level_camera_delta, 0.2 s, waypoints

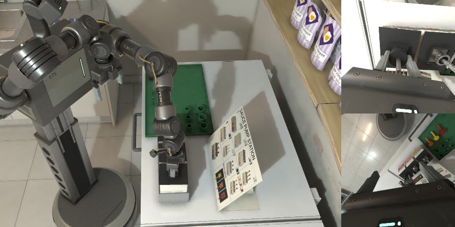R -236 892 944, 0 100 0, 58 0 82, 110. L 14 1235 796, 0 100 0, 12 0 99, 45. Base. Camera 1434, 0 74 67, 100 0 0

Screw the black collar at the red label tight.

R500500500 L500500500500501500494 B500500500
